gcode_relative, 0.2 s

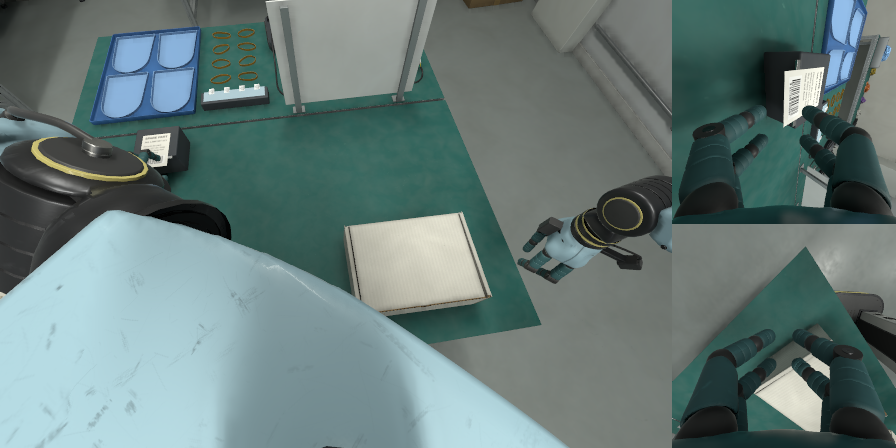R 476 -184 171, 0 0 -100, -100 -6 0, 17, tips 19 -16 131, 19 17 131, -19 16 131, -19 -17 131. L 192 680 99, 56 52 -64, 46 45 77, 36, tips 18 26 131, 19 -26 131, -19 -26 131, -19 26 131. Base. Head 35 65. Camera 102 37 722, 34 24 -91, 57 -82 0

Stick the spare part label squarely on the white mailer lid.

T1 G91 G1 X0.0 Y0.0 Z0.0 A0.0 B0.0 C0.0 S17.0
T2 G91 G1 X-1.6 Y1.7 Z-0.1 A0.0 B0.0 C0.0 S36.7
